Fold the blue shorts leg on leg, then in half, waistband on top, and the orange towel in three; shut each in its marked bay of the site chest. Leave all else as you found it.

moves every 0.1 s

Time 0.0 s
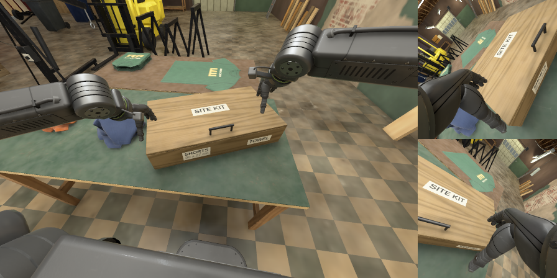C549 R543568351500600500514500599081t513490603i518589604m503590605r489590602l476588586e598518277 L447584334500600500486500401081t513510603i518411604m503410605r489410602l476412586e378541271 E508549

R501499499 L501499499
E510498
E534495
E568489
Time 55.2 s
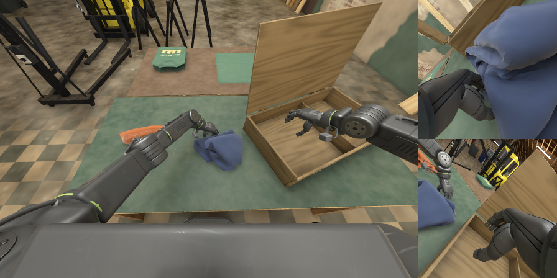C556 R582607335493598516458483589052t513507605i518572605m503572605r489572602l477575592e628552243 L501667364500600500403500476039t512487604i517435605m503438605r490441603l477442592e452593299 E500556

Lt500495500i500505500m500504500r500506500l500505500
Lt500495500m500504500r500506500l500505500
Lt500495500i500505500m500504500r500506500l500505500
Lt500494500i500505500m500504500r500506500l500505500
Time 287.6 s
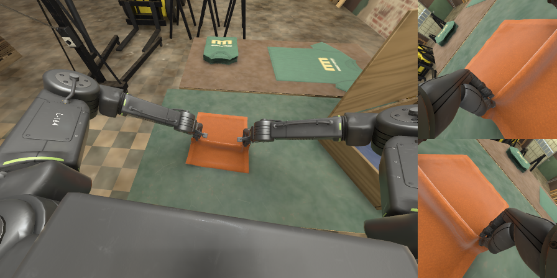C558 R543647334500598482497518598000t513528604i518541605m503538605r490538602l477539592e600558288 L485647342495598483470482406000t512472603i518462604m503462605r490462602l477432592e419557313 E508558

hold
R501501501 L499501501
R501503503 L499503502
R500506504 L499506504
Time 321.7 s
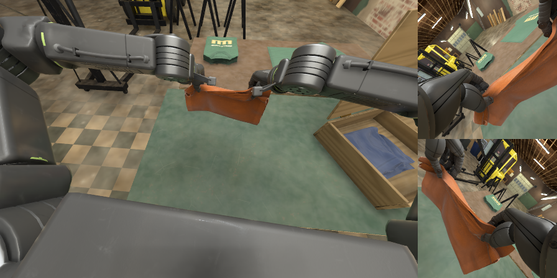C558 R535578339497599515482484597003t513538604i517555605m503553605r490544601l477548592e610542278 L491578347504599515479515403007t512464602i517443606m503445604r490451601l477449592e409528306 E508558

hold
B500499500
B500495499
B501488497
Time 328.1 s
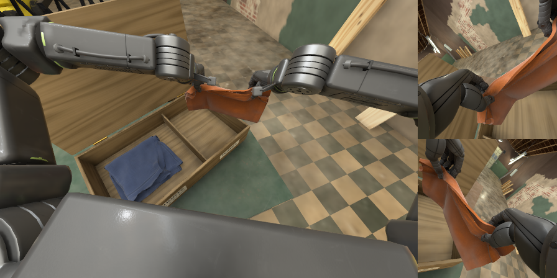C558 R535578339497599515482484597003t512538603i517555605m504553606r490545601l477548592e610542278 L491578347504599515479515403006t515463602i517443606m502446604r490454601l477449592e409528306 E508558

Lr500502499
hold
Li500530487r500503499
hold
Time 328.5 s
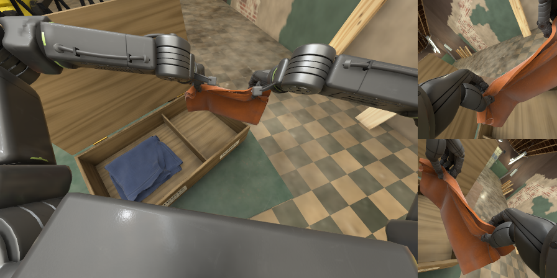C558 R535578339497599515482484597003t512538603i517555605m504553606r490545601l477548592e610542278 L491578347504599515479516403007t515463602i517443606m502446604r490455600l477449592e410528306 E508558

Lr500502500
Lr500501500l500501500
Lr500499500
Lr500499500
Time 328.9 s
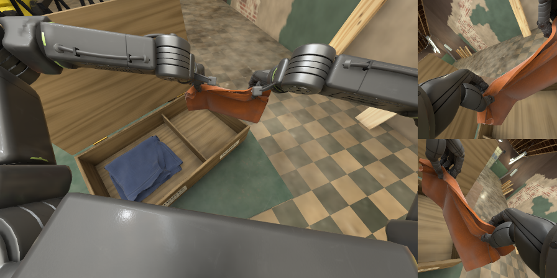C558 R535578339497599515482484597003t512538603i517555605m504553606r490545601l477548592e610542278 L491578347504599515479516403007t515463602i517443606m502446604r490454601l477449592e410528306 E508558

hold
Lr500503499
hold
Lr500502499
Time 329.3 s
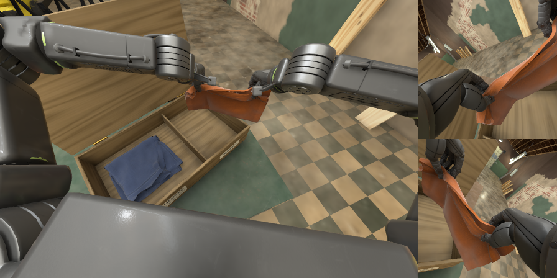C558 R535578339497599515482484597003t512538603i517555605m504553606r490545601l477548592e610542278 L491578347504599515479516403007t515463602i517443606m502446604r490455601l477450592e410528306 E508558

Lr501500500
hold
Lr500501500
Lr500502499
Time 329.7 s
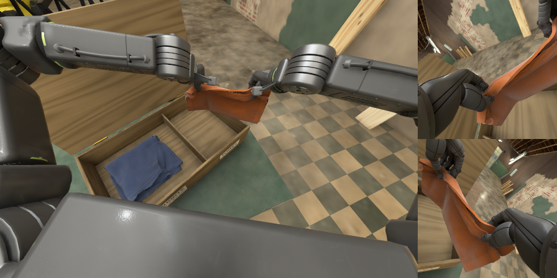C558 R535578339497599515482484597003t512538603i517555605m504553606r490545601l477548592e610542278 L491578347504599515479516403007t515463602i517443606m502446604r490454601l477450592e410528306 E508558

hold
Lr500501500
Lr500501500
hold
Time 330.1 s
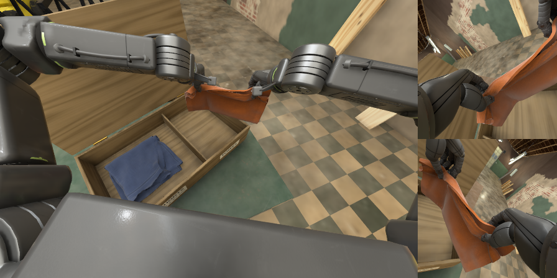C558 R535578339497599515482484597003t512538603i517555605m504553606r490545601l477548592e610542278 L491578347504599515479516403007t515463602i517443606m502446604r490454601l477450592e410528306 E508558

Lr501500500
hold
hold
Lr500501499
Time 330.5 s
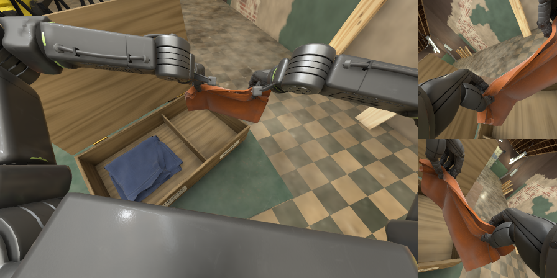C558 R535578339497599515482484597003t512538603i517555605m504553606r490545601l477548592e610542278 L491578347504599515479516403007t515463602i517443606m502446604r491454601l477450592e410528306 E508558

Lr499502499
hold
Lr500503499
Lr500501500
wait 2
Lr500499500
hold
Lr501500500
Lr501503499
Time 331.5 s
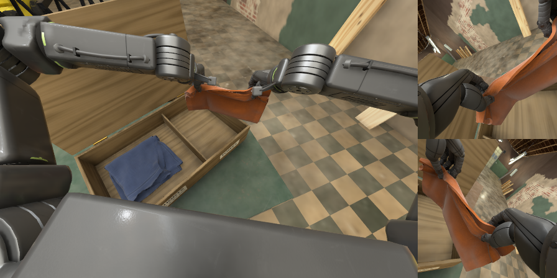C558 R535578339497599515482484597003t512538603i517555605m504553606r490545601l477548592e610542278 L491578347504599515479516403007t515463602i517443606m502446604r490454601l477450592e410528306 E508558

Lt505464473
hold
Lr500501500
hold
R498500498500501500500 L497500500500501500500
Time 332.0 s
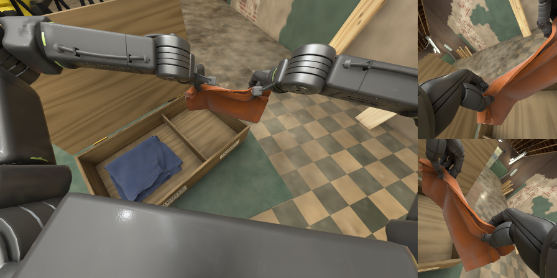C558 R535578339497599515482484597003t512538603i517555605m504553606r490545601l477548592e610542278 L491578347504599515479516403006t515463602i517443606m502446604r490454601l477450592e410528306 E508558

R495500498500503500500e495494505 L495500503500503500500
R489501498499506500500e489490511 L490501507499506500500r500500499
R484501499499508500500e483483515 L487501511499508500500
R481502499499510500500e478481518 L484502514499510501500r500501500
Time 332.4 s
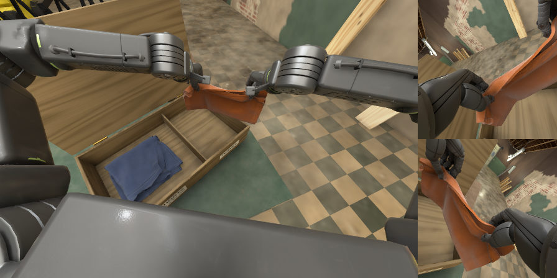C558 R532579339498599515488485598003t512538603i517554605m504553606r490545601l477548592e607539281 L488579350504599514474515405006t515463602i517443606m502446604r490454601l477450592e406530304 E508558

R480503499499511500500e474479519 L483502515499510501500r500503499
R480503498498512500500e472478519 L483503514499511501500
R480504497498512499500e470477518 L484503514499511500500r500501500
R479504497498511499500e468477517 L485504514499511500500m501511496
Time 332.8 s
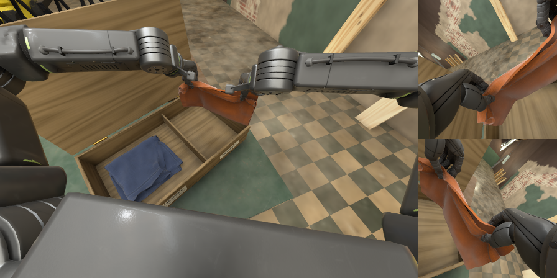C558 R525580338500599513501487599003t512538603i517554605m504553606r490545601l477548592e598532287 L483580355505599512462513409006t516463602i517443606m502446604r490455600l477450592e401532301 E508558

R479504498498511500500e467478515 L485504514498511501500
R479505498498511500500e466479514 L485505514498511501500r500499500
R479506498498511500500e465481513 L485506514498511501500t504464472
R478507497498511500500e464480511 L486507514498511501500
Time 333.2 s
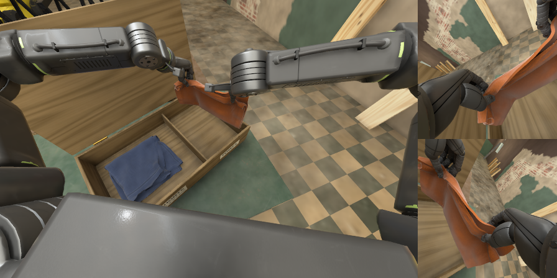C558 R518582338501599510514490598003t512538603i517554605m504553606r490545601l477548592e586524292 L478582360505599509449510414006t517463602i516443606m502447604r490455601l477450592e398534299 E508558

R478507496498511501500e462481509 L486507513499510501500r500502499
R479508495498511501500e462484508 L487508511499510501500r501503499
R479509493497511501500e461487507 L488509508499511502500
R478512492497511501500e460488506 L489511506498511502500
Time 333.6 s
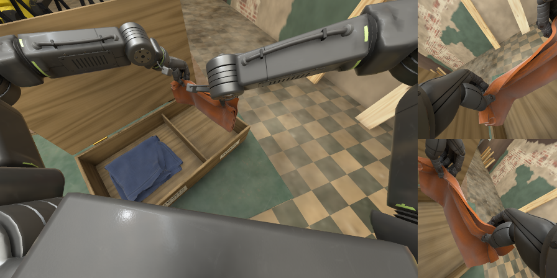C558 R510585337502600507527492596003t511538603i517554605m504553606r490545601l477548592e574518295 L474585364505600506439508421005t518463602i516443606m503448604r490457600l477450592e397536298 E508558

R477514491497511501500e459490505 L488514506498511502500
R477517490498511501500e458492504 L488516505498510502500i500531486
R477518489498510501500e458495503 L488519504498510502500l500501500
R479520489497510501500 L489520502498510502500
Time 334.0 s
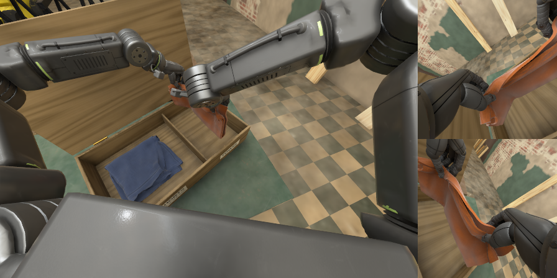C558 R502591334502600505540495592003t511538603i517554605m504553606r490545601l477548592e559514296 L470591366503600503429504430005t519463602i517443606m503448604r491457600l477450592e397539298 E508558

R481522490497510501500 L490521500499510502500t502463472m501510496
R484524490497508501500 L491522498499508501500
R487525490 L491524496499505501500
R489526489499502501500 L491526494
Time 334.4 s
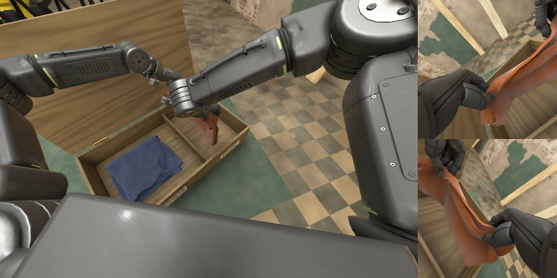C558 R496599331501600502549498587003t511538603i518554605m504553606r490545601l477548592e550519299 L466599365502600501422502437004t520463602i517443606m503448604r491457600l477451592e396543298 E508558

R490528489499501501500 L492527492500501501500
R492529490 L493528492500501501500
R494529492498501501500e493526508 L494529493
R496530493e496528508 L496529495499501502500
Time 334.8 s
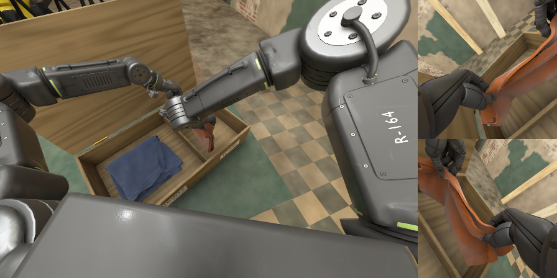C558 R493609329501600501550499587003t511538603i518554605m504553606r490545601l477548592e545526301 L463609363501600500421501438004t520463602i517443606m503449604r491457600l477451592e394547297 E508558

R498531494e499530508 L497530496
R499528495499500501500 L499526497
R500522497499500501500 L499521498
R500515497 L500514498500499501500
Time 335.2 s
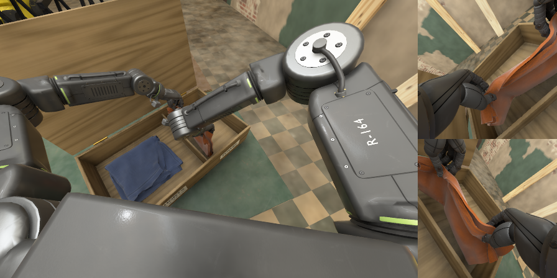C558 R492618328500600500550500586003t511538603i518553605m504553606r490545601l477548592e544534303 L462619362499600499421499439004t520463603i517443606m503449604r491457600l477451592e395551298 E508558

hold
hold
L501499500500500500500
hold
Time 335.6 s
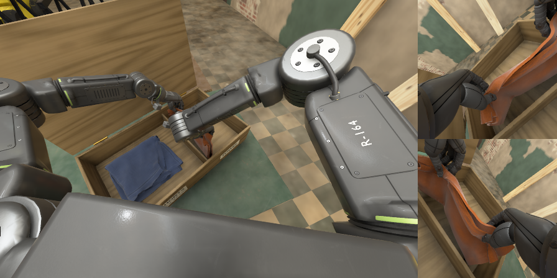C558 R492620328500600500550500586003t511538603i518553605m504553606r490545601l477548592e544536303 L462621362499600499421498438004t520463603i517443606m503449604r491457600l477451592e395551298 E508558

hold
hold
L500499499
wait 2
R501503499499500501500 L501503501
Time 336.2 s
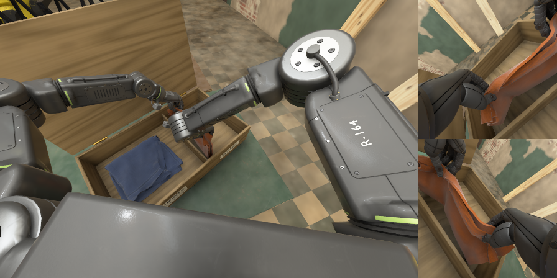C558 R492620328500600500550500586003t511538603i518553605m504553606r490545601l477548592e544536303 L462621362499600499421498439004t520463603i517443606m503449604r491457600l477451592e395551298 E508558

R502508500e504511502 L501507502500500501500
R504513502498500501500e506520503 L503512505e511503508
R505517504e511524504 L504516507499500501500
R507518506498500501500e511523503 L506517509499500502500
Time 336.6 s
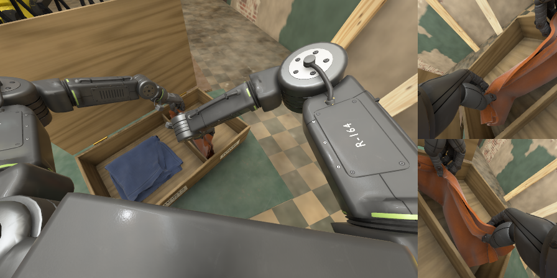C558 R492625329499600498550502586003t511538603i518554605m504553606r490545601l477548592e546541304 L463625364498600498421497439004t520463603i517443606m503449604r491457600l477451592e398552300 E508558

R509518507497500502500e512525503 L508517509
R511517508e517523502 L510515510499499502500
R513516508497499502500e518523502 L512513511499499502500
R515516509 L513514512499499502500
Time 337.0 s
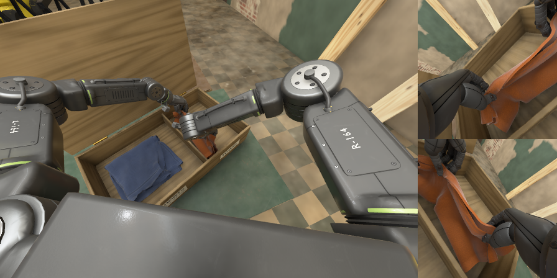C558 R496630333497600496550505586003t511538603i518553605m504553605r490545601l477548592e550548305 L466630367496600496421494439004t520463603i517444606m503449604r491457600l477451592e403554304 E508558

R515515510498500501500 L513513512499500502500
R515514510498500501500 L513513512499500502500
R514514509498500501500 L513513512
R514514509498500501500 L514513512500500502500
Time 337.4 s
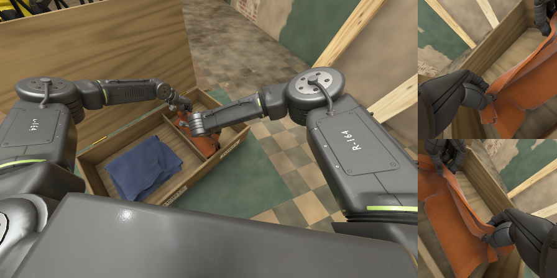C558 R500635337496600494550507586003t511538603i518553605m504553605r490545601l477548592e554551305 L471635371494600494421492439004t520463603i517444606m503449604r491457600l477451592e410558308 E508558

R514514509498500501500 L514513511
R515514510498500501500 L514513511500499502500
R515515509498500501500 L513513511
R515515510498500501500 L513512512499499501500
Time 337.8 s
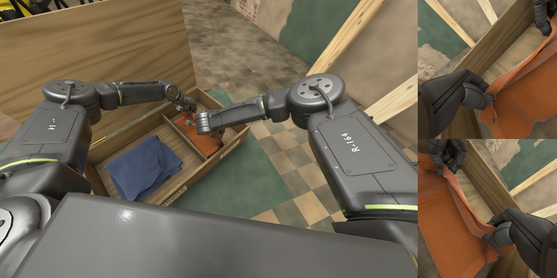C558 R504640341495600492550509586003t511538603i518553605m504553605r490545601l477548592e557554305 L475640375492600494421490439005t520463603i517444606m503449604r491457600l477451592e417562312 E508558

R515514509498500501500 L513513512499500501500t501462471
R515514509498500501500 L514513512499500502500
R515515509498500501500 L514513511
R515515509498500501500 L514512511i499531486
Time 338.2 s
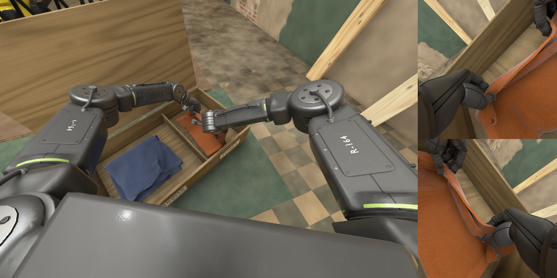C558 R509645345494599490550511586003t511538603i518553605m504553605r490545601l477548592e559558304 L480645379491599492421488439004t520463603i517444606m503449604r491457600l477451592e426567314 E508558

R514515509498500501500 L513512511500499502500
R512512507 L511511510
R510509505 L508508508
R507506502499500501500 L505505504
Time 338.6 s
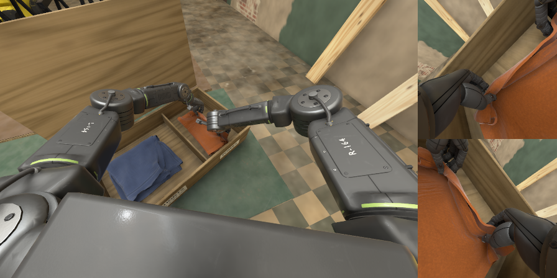C558 R512648348494599489550513586003t511538603i518553605m504553605r490545601l477548592e561561304 L483649383489599492422486439005t520463603i517444606m503449604r491457600l477451592e434571315 E508558

hold
Lm501510495l500501500
L500501500500500500500
hold
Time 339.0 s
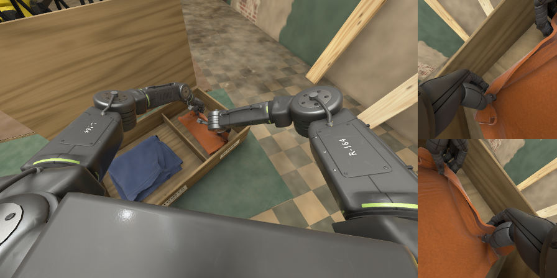C558 R513649349493599489550513586003t511538603i518553605m504553605r490545601l477548592e561561304 L484649383490599492422487439005t520463603i517443606m503449604r491457600l477451592e436572315 E508558

hold
hold
L499501500
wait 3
R503502499t509537473i499476489m500487494r500499499l499502500 L500500501t500465475i499529488m501508496r499499501l500498500
R503501499500500499500t505516491i500490497m499498498r500508501l499510501 L501500501501499500500t496485491i500514495m500498499r499489502l499491501
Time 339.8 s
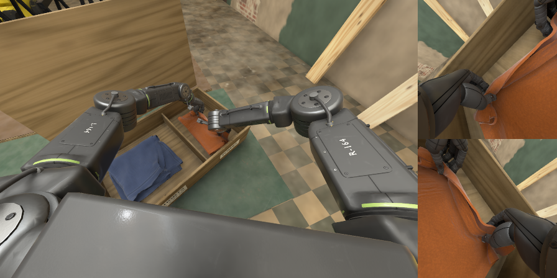C558 R513649349493599489550513586003t511538604i518553605m504553605r490545601l477549592e561561304 L484649384490599491422487440005t520463603i518443606m503448604r490457600l477450592e436572315 E508558

R504501500t502485501i500508500m499511500r500518502l499517501 L502500501t493515501i500495499m500487501r499481503l499485501
R504501500501500499500t501471501i499516500m499516500r500522501l500520500 L502499501501500499500t492528502i500487499m500483501r500478502l500483500
Rt501469501i499517500m500516500r500515500l501513499 Lt493529501i500487499m500484501l500487499
Rt500477499i499513499m500509499r500510500l501508499 Lt496522499i500489499m500491500r500489499l501490499
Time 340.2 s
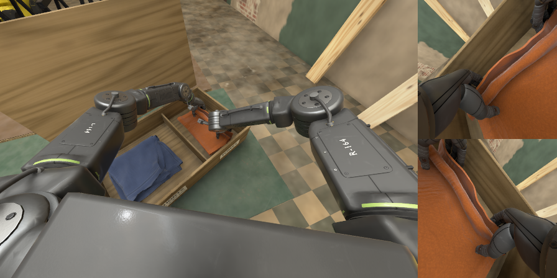C558 R514649349494599490550512586046t513511605i517569605m503570605r490567602l476570592e562561303 L484649384491599492421488439047t513489605i518431605m503430605r490434603l476432592e436572315 E508558

Rt500493500i500504500m500502500 Lt499507499i500497500m500498500
Ri500499500 Lt500499500i500501500
Rt500503500 Lr500499500
L501499499
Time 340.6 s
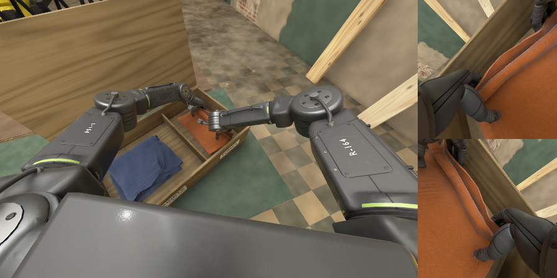C558 R514649349494599490550512586050t513508605i517570605m503570605r490570603l477572592e562561303 L484649384491599492421488439050t512492604i518430605m503430605r490429602l476428592e436572315 E508558

hold
hold
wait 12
L501498497
hold
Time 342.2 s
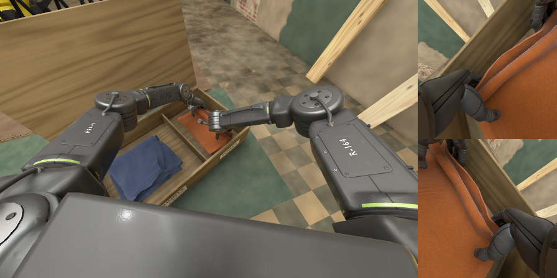C558 R514649349494599490550512586049t513509604i517570605m503570606r490570603l477572592e562561303 L484649384491599492421488439049t512491604i518430605m503430605r490429602l476428592e436572315 E508558

hold
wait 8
R503498501 L503498500501500500500
R506496503501500499500 L505496503
R508493505502500499500 L507493505502500499500e512498501
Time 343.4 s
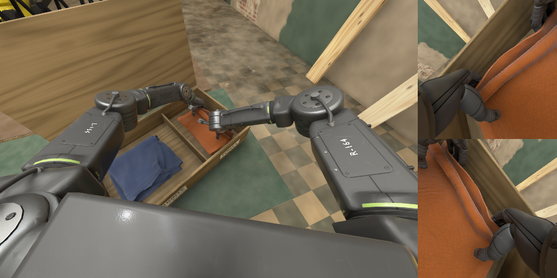C558 R515649349494599490550512586049t513509604i517570605m503570606r490570603l477572592e562561303 L485648384491599493421488439049t512491604i518430605m503430605r490429602l476428592e437572315 E508558

R508489505503500499500 L507489505502500498500
R506485504503500499500 L506484503502500497500
R504481502503500498500 L504480501502500497500
R502479501 L502479499
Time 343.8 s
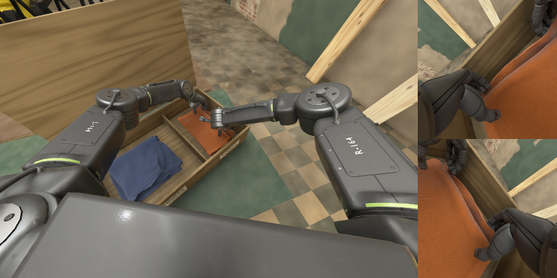C558 R517645351496600493550508586049t513509604i517570605m503570606r490570603l477572592e564558303 L487645386494600495421492439049t512491604i518430605m503430605r490429602l476428592e437570315 E508558

R501479499502500498500 L500479498502500498500
R500480498502500499500 L500479498
R500480498502500499500 L499479498501500498500
R500480498502500499500 L500479497501500498500
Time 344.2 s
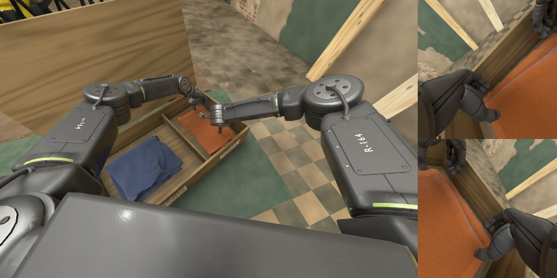C558 R517638351498600496550505586049t513509604i517570605m503570606r490570603l477572592e565554304 L487638387496600497421495439049t512491604i518430605m503430605r490429602l476428592e433566316 E508558

R499480498 L499480497
R499480498501500499500 L499479497501500499500
R498480497501500499500e500487501 L498479497501500499500
R498480497 L498480496501500499500
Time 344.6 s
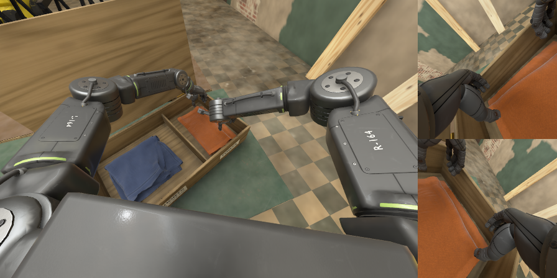C558 R516631351499600497550503586049t513509604i517570605m503570606r490570603l477572592e566550304 L487631386497600498421497439049t512491604i518430605m503430605r490429602l476428592e429562316 E508558

R498480496501500499500 L498480496501500499500
R497481496 L497481495501500499500
R497481495501500500500e499487499 L497480495e491486498
R496481495501500500500e497482499 L496480495501500499500
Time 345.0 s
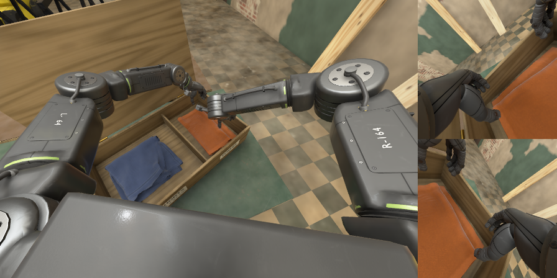C558 R515625350499600498550502586049t513509604i517570605m503570606r490570603l477572592e566546304 L485625385499600499421498439049t512491604i518430605m503430605r490429602l476428592e425558315 E508558

R496481495502500499500e493478499 L496480494
R496483495e493481499 L496483495500500499500
R497487496e495486499 L497487495500500499500
R499492497e499493499 L499492497
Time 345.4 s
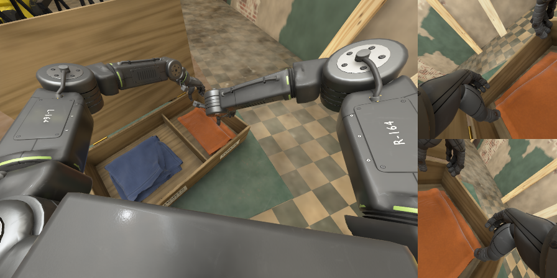C558 R514618349500600500550500586049t513509604i517570605m503570606r490570603l477572592e565538303 L484618384500600500421500439049t512491604i518430605m503430605r490429602l476428592e421554314 E508558

hold
hold
hold
hold
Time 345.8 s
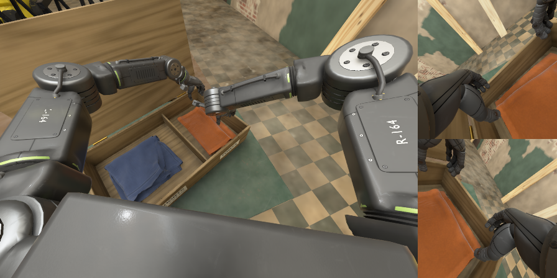C558 R514618348500600500550500586049t513509604i517570605m503570606r490570603l477572592e564537303 L484617384500600500421500439049t512491604i518430605m503430605r490429602l476428592e421553314 E508558

R501504501t500503500i500497500m500497500r500497500l500498500 L503504499t500497500i500503500m500503500r500503500l500502500
R502510503499500501500t500505500i500495500m500495500r500495500l500496500 L505510500500500501500t500495500i500505500m500505500r500505500l500504500
R503518505t500505500i500495500m500495500l500496500 L508518501499500502500i500505500m500505500r500505500l500504500
R504524507498500502500t500505500i500495500m500494500r500495500l500496500 L510523502t500495500i500505500m500505500r500505500l500504500
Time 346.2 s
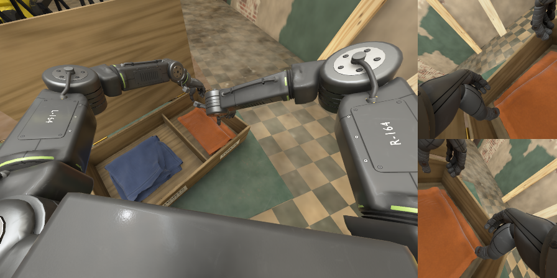C558 R514622350500600499550501586039t513513604i517565605m503565606r490566603l477568592e564540304 L486622384499600499421499439040t512487604i518435605m503435605r490434602l477432592e423555315 E508558

R504527507498500502500t500504500i500496500r500496500l500496500 L511526501498500502500t500496500i500504500m500504500r500504500l500504500
R504528506497500502500t500504500m500498500l500496500 L509527501498500503500t500499500i500500501m500501500r500503500l500504500
R503528504t501518496i500490498m500495498 L507528500t501488498i500506499m500503499
R503528503t500501500i500499500m500499500e494518502 L506529500499500502500t500499500i500501500m500501500
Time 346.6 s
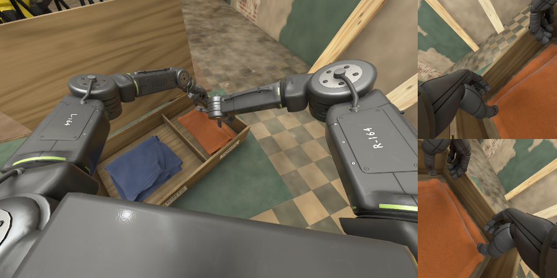C558 R515632352498600495550505586022t513524603i517558604m503560605r490562603l477564592e564547304 L488632385496600497421495439029t513480604i518439605m503438605r490438602l476436592e429561316 E508558

R503529502499500501500 L505529501t501491498i500506499m500503499
R503528501m500502501e497524500 L503528501500500501500t500504501i500498501m500500501e521519500
R503524501e501524498 L503523501500500501500
R502519499e501522498 L502518500
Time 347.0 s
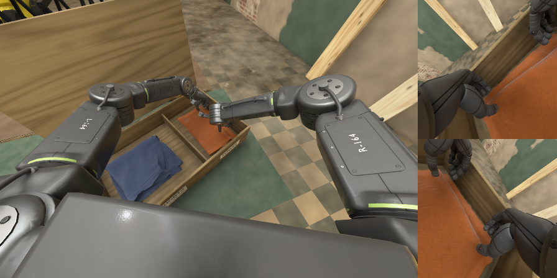C558 R516642353497600494550506586031t513518604i517561605m503561605r490562603l477564592e562555304 L489641386495600496421493439031t513482604i518439606m503439606r490438602l476436592e436568316 E508558

R502511499e502515498 L501511499
R501504499500500500500e501508499
hold
hold
hold
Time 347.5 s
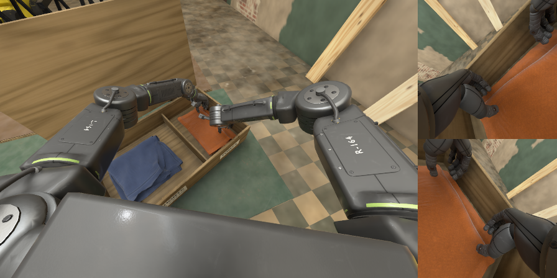C558 R516643353497600494550507586031t513517604i517561605m503561605r490562603l477564592e563558304 L490643386495600496421493439032t513483605i518438606m503439606r490438602l476436592e437569316 E508558

R501501499 L502500499
R502503500 L503502500
R502506501 L504505501
R503508501 L504508502
